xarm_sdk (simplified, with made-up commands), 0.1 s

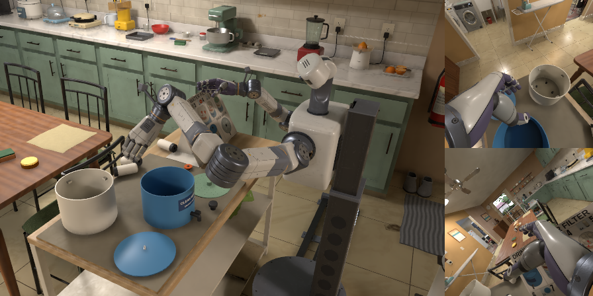R 587 -114 1143, 47 87 -14, 88 -45 15, 96, tips 15 -12 123, 21 106 124, 4 106 125, -13 107 122, -28 104 102. L 545 462 1129, 43 -16 -89, -10 -99 13, 59, tips 14 -10 124, 21 -84 125, 4 -84 125, -12 -85 122, -27 -87 109. Base. Camera -215 1355 1776, 38 -79 -49, -89 -45 3
right.set_servo_cartesian([586.8, -113.8, 1142.7, 133.5, -78.5, 108.9])
right.set_gripper_position(850)
right.move_thumb(14.9, -12.0, 123.1)
right.move_index(21.1, 105.6, 124.2)
right.move_middle(3.9, 106.3, 125.3)
right.move_ring(-12.6, 106.7, 121.6)
right.move_little(-28.2, 104.3, 102.2)
left.set_servo_cartesian([545.1, 462.4, 1129.0, 172.0, -26.2, -2.2])
left.set_gripper_position(524)
left.move_thumb(14.5, -9.9, 124.3)
left.move_index(21.0, -83.9, 125.4)
left.move_middle(4.1, -84.3, 125.4)
left.move_ring(-12.5, -85.1, 121.7)
left.move_little(-27.2, -87.3, 109.4)
base.move(0.0, 0.0, 0.0)

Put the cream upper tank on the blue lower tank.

right.set_servo_cartesian([586.7, -113.9, 1142.7, 133.5, -78.5, 109.0])
left.set_servo_cartesian([569.5, 463.2, 1092.1, 183.3, -19.3, -13.1])
left.move_thumb(14.6, -9.5, 124.3)
left.move_index(21.0, -84.1, 125.4)
left.move_middle(4.1, -84.5, 125.4)
left.move_ring(-12.5, -84.9, 121.7)
